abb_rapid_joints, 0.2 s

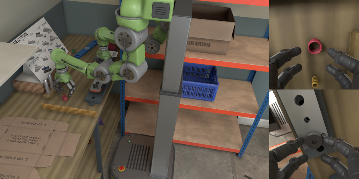R joints -5 -57 75 87 48 -132 71, 330 -176 87, 0 0 -100, 95 -31 0, 33, tips 19 -25 147, 18 24 146, -18 20 145, -18 -20 145. L joints -18 -6 60 42 139 119 -28, 507 62 47, -1 0 -100, 100 -10 -1, 47, tips 18 32 147, 18 -32 147, -18 -32 147, -18 32 146. Torso joints 750. Base. Camera -97 1131 985, 13 -78 -62, -98 -19 3
T_ROB_R: MoveAbsJ [-5.0,-57.0,75.1,86.7,48.4,-132.1,71.4], vmax, fine, tool0;
T_ROB_R: g_MoveTo 33.4;
T_ROB_R: Set_thumb [18.6,-25.0,146.8];
T_ROB_R: Set_index [18.4,24.4,146.4];
T_ROB_R: Set_middle [-18.4,20.1,145.3];
T_ROB_R: Set_ring [-18.4,-20.1,145.3];
T_ROB_L: MoveAbsJ [-17.6,-5.7,60.3,41.9,139.4,119.3,-28.5], vmax, fine, tool0;
T_ROB_L: g_MoveTo 47.3;
T_ROB_L: Set_thumb [18.4,31.5,146.7];
T_ROB_L: Set_index [18.4,-31.8,146.8];
T_ROB_L: Set_middle [-18.4,-31.7,147.1];
T_ROB_L: Set_ring [-18.4,31.9,146.5];
Set_torso [750.1];
Set_base [0.0,0.0,0.0];

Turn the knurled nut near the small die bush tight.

T_ROB_R: MoveAbsJ [-4.7,-52.5,71.8,87.2,50.7,-135.4,45.9], vmax, fine, tool0;
T_ROB_R: g_MoveTo 31.7;
T_ROB_R: Set_thumb [18.6,-23.9,146.9];
T_ROB_R: Set_index [18.4,23.7,146.1];
T_ROB_R: Set_middle [-18.4,23.1,146.3];
T_ROB_R: Set_ring [-18.4,-23.2,146.3];
T_ROB_L: g_MoveTo 47.4;
T_ROB_L: Set_thumb [18.4,31.4,146.7];
T_ROB_L: Set_index [18.4,-31.9,146.8];
T_ROB_L: Set_middle [-18.4,-31.8,147.0];
T_ROB_L: Set_ring [-18.4,32.3,146.5];
Set_base [-0.1,0.0,0.0];
